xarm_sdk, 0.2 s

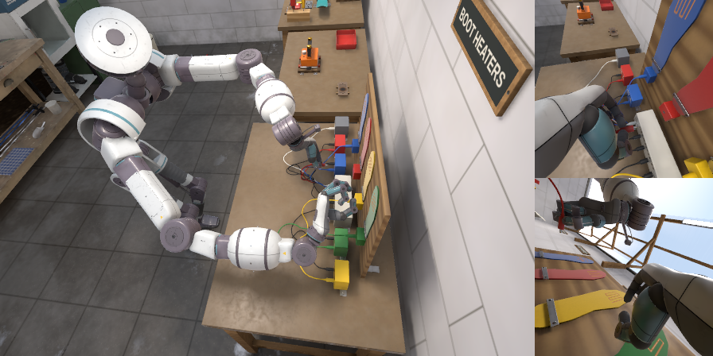R 987 -355 316, 91 39 15, -37 57 73, 10, tips 24 36 133, 26 80 136, 9 54 92. L 868 -148 210, 44 -36 -82, 2 -91 41, 0, tips 25 -42 133, 28 -68 136, 9 -56 78. Base. Camera 875 -929 1127, -18 60 -78, 98 14 -11
right.set_servo_cartesian([987.3, -354.8, 316.1, 78.0, 41.8, 105.3])
right.set_gripper_position(73)
right.move_thumb(24.1, 36.4, 132.9)
right.move_index(26.1, 79.8, 135.6)
right.move_middle(8.9, 54.2, 92.4)
left.set_servo_cartesian([867.9, -148.4, 210.4, 153.7, -23.4, 12.6])
left.set_gripper_position(0)
left.move_thumb(25.0, -42.4, 132.9)
left.move_index(28.5, -68.1, 135.5)
left.move_middle(9.0, -55.9, 78.3)
base.move(0.0, 0.0, 0.0)

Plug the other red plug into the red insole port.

right.set_servo_cartesian([986.9, -355.4, 315.8, 77.9, 41.7, 105.3])
right.set_gripper_position(71)
right.move_thumb(24.1, 36.5, 132.9)
right.move_index(25.8, 79.1, 135.6)
right.move_middle(8.9, 54.2, 92.5)
left.set_servo_cartesian([912.1, -132.9, 184.6, 152.8, -24.2, 17.2])
left.set_gripper_position(1)
left.move_thumb(26.9, -54.7, 126.9)
left.move_index(30.0, -56.0, 128.4)
